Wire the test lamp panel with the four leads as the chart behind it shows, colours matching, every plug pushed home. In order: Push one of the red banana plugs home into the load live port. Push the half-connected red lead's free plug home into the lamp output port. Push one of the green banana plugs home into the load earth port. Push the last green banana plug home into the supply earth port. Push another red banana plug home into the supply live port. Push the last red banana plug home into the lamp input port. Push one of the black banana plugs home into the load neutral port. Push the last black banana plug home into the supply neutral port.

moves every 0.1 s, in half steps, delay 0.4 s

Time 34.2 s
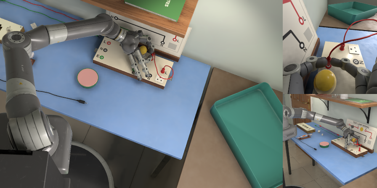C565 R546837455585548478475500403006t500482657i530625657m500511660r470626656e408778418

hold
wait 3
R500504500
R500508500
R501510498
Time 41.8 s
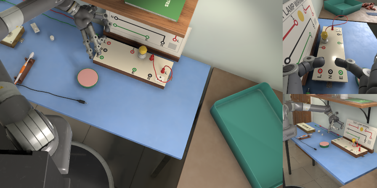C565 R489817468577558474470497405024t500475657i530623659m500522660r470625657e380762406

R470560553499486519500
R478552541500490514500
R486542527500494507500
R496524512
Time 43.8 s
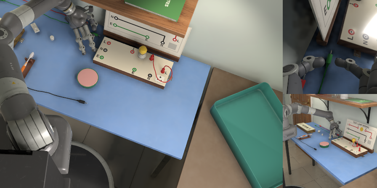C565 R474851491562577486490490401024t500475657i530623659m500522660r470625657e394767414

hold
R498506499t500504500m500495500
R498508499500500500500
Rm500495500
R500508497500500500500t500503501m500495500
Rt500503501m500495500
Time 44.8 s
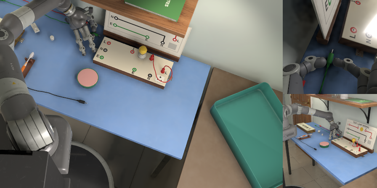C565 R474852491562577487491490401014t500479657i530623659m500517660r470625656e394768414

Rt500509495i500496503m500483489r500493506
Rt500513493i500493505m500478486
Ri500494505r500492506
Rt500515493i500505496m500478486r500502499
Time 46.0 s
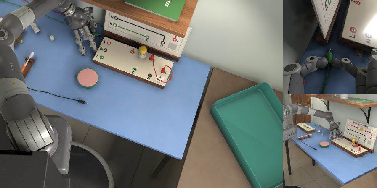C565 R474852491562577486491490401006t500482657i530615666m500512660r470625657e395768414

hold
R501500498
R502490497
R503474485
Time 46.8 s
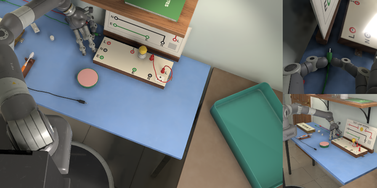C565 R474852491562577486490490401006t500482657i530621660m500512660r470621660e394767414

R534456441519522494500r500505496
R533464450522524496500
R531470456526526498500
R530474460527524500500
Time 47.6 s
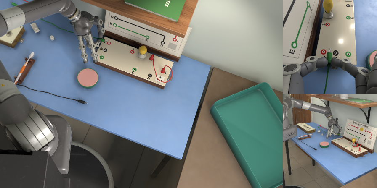C565 R484833469561578490471510405006t500482657i530623658m500512660r470625656e379753405

R529486469530516509500
R530488472532514510500
R531488473531512512500
R528490474530510514500
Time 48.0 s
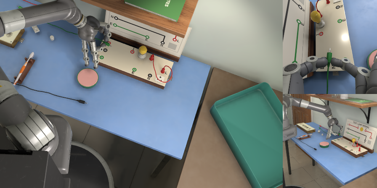C565 R491828462559581498456530415006t500482657i530623658m500512660r470626656e376748402

R527492475530510516500
R529492476530510516500
R528494478529510518500
R528494478529508521500
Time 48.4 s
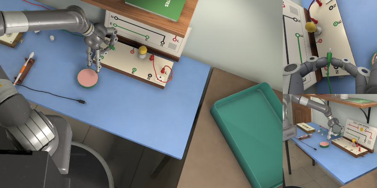C565 R497825456553584512444545430006t500482657i530623658m500512660r470626656e378736402

R527496480528506522500
R527496482528508522500
R528498485527508524500
R527500482524506524500e579482524
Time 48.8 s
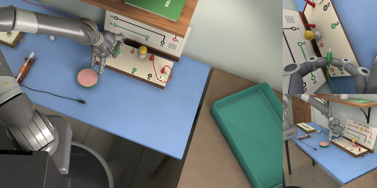C565 R502824451546585526435552445006t500482657i530623658m500512660r470626656e389720403

R529500484523506526500e584484523
R528502485525506527500
R525504486525506527500
R526504487522506528500
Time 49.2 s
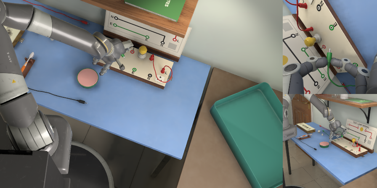C565 R509823447532584544422550463006t500482657i530623658m500512660r470626656e403713407

R526506487521504529500
R525508488520504531500
R526512487520506531500
R527516490518506530500
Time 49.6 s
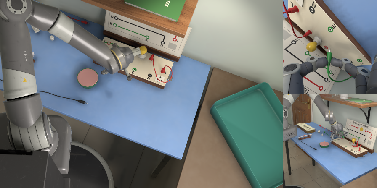C565 R514823444520580557413541474006t500482657i530623658m500512660r470626656e423709411

R527522490515506530500
R524530490513504524500
R519538494508502516500
R510536497
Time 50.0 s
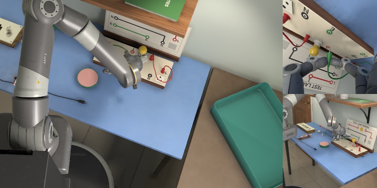C565 R520825441505571570403522485006t500482657i530623658m500512660r470626656e447708412

R501526498
R498512499500500500500
hold
hold
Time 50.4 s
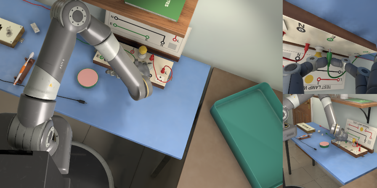C565 R525830439496565576401506490006t500482657i530623658m500512660r470626656e465715411

R500504500502500501500
R503510500504500501500e509516504
R503510500
R500508500
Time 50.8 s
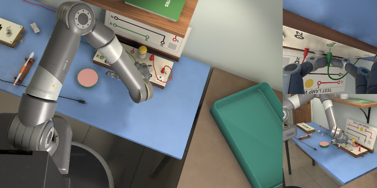C565 R525835439495564577401504490006t500482657i530623658m500512660r470626656e468718412

R498508499
R501508498
R500506500
hold
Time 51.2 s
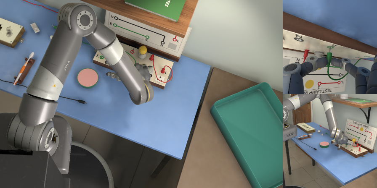C565 R526837439495562578401504490006t500482657i530623658m500512660r470626656e469720412

R500502500
hold
hold
R500506500
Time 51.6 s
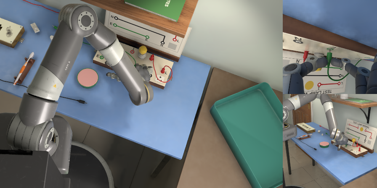C565 R526838439495562578401504490006t500482657i530623658m500512660r470626656e469721413

R500510500
R500510500
R499510502
hold
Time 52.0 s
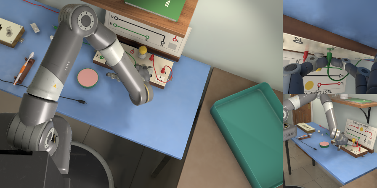C565 R526838439495562578401504490006t500482657i530623658m500512660r470626656e469721413

hold
Rt500513492m500478485r500499501
R500502500t500507497i500502498m500489494
R500498500t500499500i500501500m500499500r500500499
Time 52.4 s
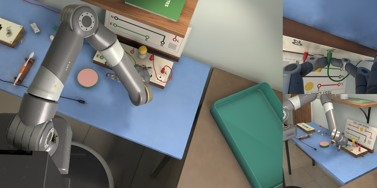C565 R525839439495562578401504490006t500482657i530623658m500512660r470626656e470722413

R499492502t500498500m500502500r500501499
R499486502t500497500m500503500r500501499
R500482503i500499501
R500482503t500500501i500500501m500503500r500499501
R500488503t500501500i500501499
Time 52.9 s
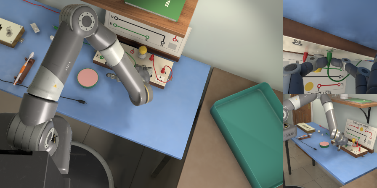C565 R525839439495562578401504490006t500482657i530623659m500512660r470625656e470722413

Rr500499501
Rt500501500
Ri500504496
Rt500504501i500504496m500495500
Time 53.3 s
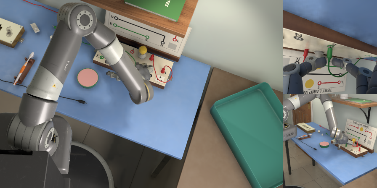C565 R525836440495562578401504490012t500480658i530623658m500515660r470626656e468719412

R499500502t500505500
R498500506t500505500m500495500
R499502504t500504500m500494500
Rt500504500m500495500
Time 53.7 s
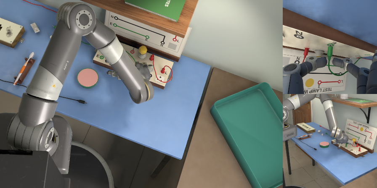C565 R526835440495562578401504490012t500481658i530621661m500516660r470625656e468719412

R500502500t500499500m500498500
R500506500t500503498i500503497m500493496r500497503
R497520500t500504498i500501499r500494505
R494532501t500504498
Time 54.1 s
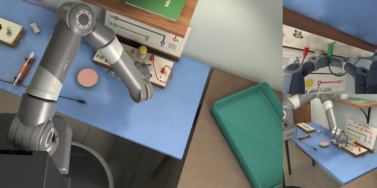C565 R525835441495562578401504490000t500486658i530620661m500510661r470625656e468719412

R494536498i500501499m500492496
R491540496t500504499i500501499m500491496r500495504
R491534499t500505499i500501499m500490496r500495504
R493532500
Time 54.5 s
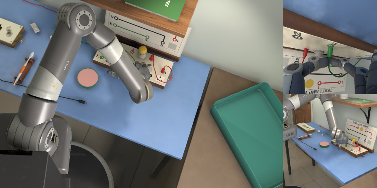C565 R526836441495561579401505490000t500486657i530618663m500510661r470621660e468720413

R496520499t500506499i500502498m500489496r500496503
R497508500e495504504
R500500500t500507498i500502498m500488494r500497502
R500496500
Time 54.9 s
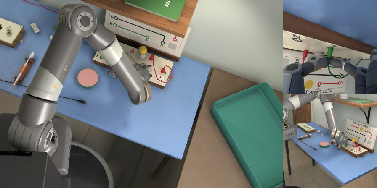C565 R525837441496561579401505491001t500486656i530616665m500510659r470616664e469721413

Rt500508496i500503498m500487492r500497502
Rt500509496i500503498m500486492r500496502
R499498502i500501499m500485491r500495503
Rt500509495i500499501r500494504
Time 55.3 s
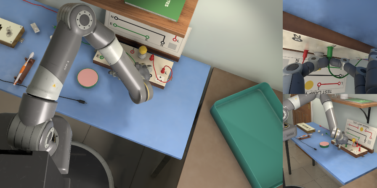C565 R525837440495562578401505490000t500486657i530612667m500509661r470612667e468721413

Rm500484490r500494503
R499500502t500504496i500502498m500491493r500501499
Rt500493500i500508494m500505497r500513491
R500500500t500487501i500509493m500515499r500516489
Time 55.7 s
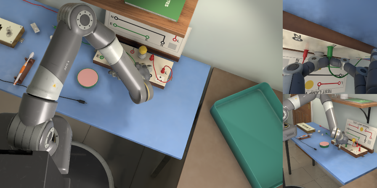C565 R525837440495562578401504490000t500486658i530614666m500509661r470608669e468720413

R500498497t500486502i500510492m500517500r500514490
R495486482t500490501m500512502r500509493
R486472468t500496500m500505501r500506495
R462466461499498502500
